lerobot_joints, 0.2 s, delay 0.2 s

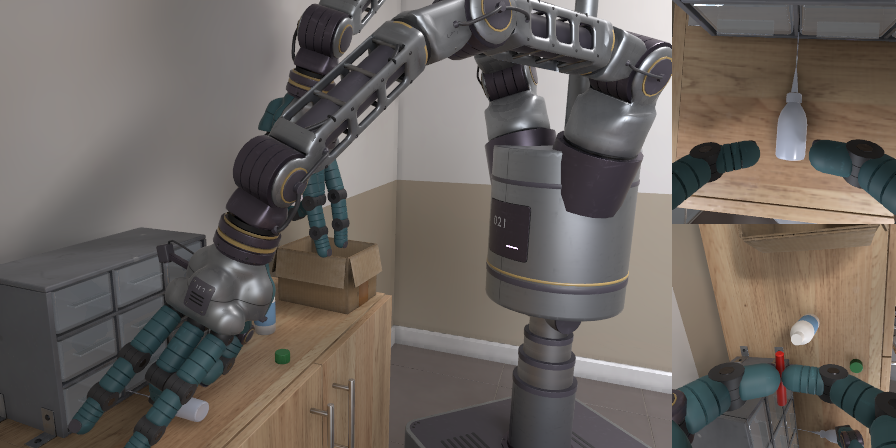R joints -37 60 -15 78 -31 54 -81, 783 73 249, 20 -27 -94, -59 74 -33, 1, tips 0 -19 208, 37 133 228, 0 10 211, -37 141 225. L joints 5 75 -29 48 36 42 12, 987 337 45, 33 -19 -92, -66 -75 -8, 46, tips 0 39 208, 37 -164 206, 0 -36 211, -37 -164 206. Torso joints 193. Camera 1031 1057 442, -35 -91 -21, -94 35 0
{"right_j1.pos": -36.6, "right_j2.pos": 59.6, "right_j3.pos": -14.8, "right_j4.pos": 78.2, "right_j5.pos": -30.7, "right_j6.pos": 53.6, "right_j7.pos": -81.3, "right_grip.pos": 0, "right_thumb_x.pos": 0.0, "right_thumb_y.pos": -18.8, "right_thumb_z.pos": 208.2, "right_index_x.pos": 36.8, "right_index_y.pos": 133.2, "right_index_z.pos": 228.2, "right_middle_x.pos": 0.0, "right_middle_y.pos": 10.2, "right_middle_z.pos": 210.9, "right_ring_x.pos": -36.8, "right_ring_y.pos": 141.0, "right_ring_z.pos": 224.9, "left_j1.pos": 5.3, "left_j2.pos": 75.2, "left_j3.pos": -29.5, "left_j4.pos": 48.1, "left_j5.pos": 36.1, "left_j6.pos": 41.7, "left_j7.pos": 12.2, "left_grip.pos": 23, "left_thumb_x.pos": 0.0, "left_thumb_y.pos": 38.8, "left_thumb_z.pos": 207.5, "left_index_x.pos": 36.8, "left_index_y.pos": -164.0, "left_index_z.pos": 206.5, "left_middle_x.pos": 0.0, "left_middle_y.pos": -35.6, "left_middle_z.pos": 210.7, "left_ring_x.pos": -36.8, "left_ring_y.pos": -164.3, "left_ring_z.pos": 206.3, "t1.pos": 192.8}

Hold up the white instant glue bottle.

{"right_j1.pos": -36.6, "right_j2.pos": 59.6, "right_j3.pos": -14.8, "right_j4.pos": 78.2, "right_j5.pos": -30.7, "right_j6.pos": 53.6, "right_j7.pos": -81.3, "right_grip.pos": 0, "right_thumb_x.pos": 0.0, "right_thumb_y.pos": -15.6, "right_thumb_z.pos": 206.2, "right_index_x.pos": 36.9, "right_index_y.pos": 133.2, "right_index_z.pos": 228.2, "right_middle_x.pos": 0.0, "right_middle_y.pos": 5.0, "right_middle_z.pos": 208.0, "right_ring_x.pos": -36.9, "right_ring_y.pos": 146.1, "right_ring_z.pos": 221.3, "left_j1.pos": 5.6, "left_j2.pos": 75.7, "left_j3.pos": -29.2, "left_j4.pos": 48.0, "left_j5.pos": 36.1, "left_j6.pos": 41.2, "left_j7.pos": 12.0, "left_grip.pos": 23, "left_thumb_x.pos": 0.0, "left_thumb_y.pos": 38.0, "left_thumb_z.pos": 208.4, "left_index_x.pos": 36.9, "left_index_y.pos": -164.3, "left_index_z.pos": 206.2, "left_middle_x.pos": 0.0, "left_middle_y.pos": -35.9, "left_middle_z.pos": 210.8, "left_ring_x.pos": -36.9, "left_ring_y.pos": -164.3, "left_ring_z.pos": 206.2, "t1.pos": 192.7}
